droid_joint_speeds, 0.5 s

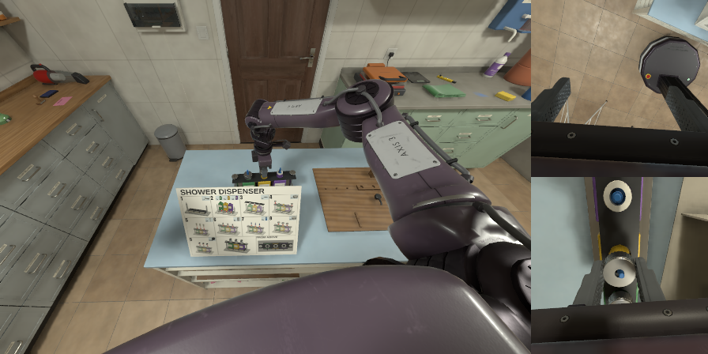R joints 94 17 -122 62 -64 17 -124, 597 -161 166, 0 0 -100, -99 15 0, 35. L joints 17 137 -17 112 -76 43 103, 326 484 457, 0 0 -100, 0 -100 0, 110. Torso joints 909. Base. Head -17 52. Camera 127 -20 753, 59 -19 -79, -30 -95 0

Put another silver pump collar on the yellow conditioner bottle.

[-0.01, 0.02, 0.03, 0.00, -0.03, -0.03, 0.13, 1.00, 0.00, 0.00, 0.00, 0.00, 0.00, 0.00, 0.00, 0.00, 0.000, 0.000, 0.000, 0.000, 0.00, 0.00]
